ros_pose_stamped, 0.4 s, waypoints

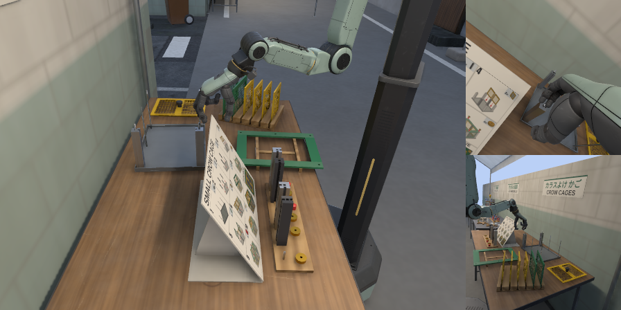R 386 401 226, -2 0 -100, 86 52 -2, 56, tips 19 18 149, 31 93 150, 8 94 150, -13 48 79. Base. Camera -148 1260 737, 40 -74 -55, -87 -49 3
pose: {position: {x: 0.3861, y: 0.4013, z: 0.2258}, orientation: {x: -0.491, y: -0.871, z: 0.006, w: 0.008}}
gripper: {position: 0.0564}
thumb: {thumb_x: 0.0195, thumb_y: 0.0182, thumb_z: 0.1486}
index: {index_x: 0.0311, index_y: 0.0934, index_z: 0.1501}
middle: {middle_x: 0.0079, middle_y: 0.0939, middle_z: 0.1500}
ring: {ring_x: -0.0133, ring_y: 0.0483, ring_z: 0.0791}
base: {forward: 0.0000, left: 0.0000, turn_left: 0.000}

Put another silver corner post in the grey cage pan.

pose: {position: {x: 0.2229, y: 0.3836, z: 0.2218}, orientation: {x: -0.495, y: -0.869, z: 0.005, w: 0.007}}
gripper: {position: 0.0562}
thumb: {thumb_x: 0.0190, thumb_y: 0.0184, thumb_z: 0.1486}
index: {index_x: 0.0310, index_y: 0.0936, index_z: 0.1502}
middle: {middle_x: 0.0079, middle_y: 0.0942, middle_z: 0.1500}
ring: {ring_x: -0.0133, ring_y: 0.0479, ring_z: 0.0794}
base: {forward: 0.0000, left: 0.0000, turn_left: -0.001}
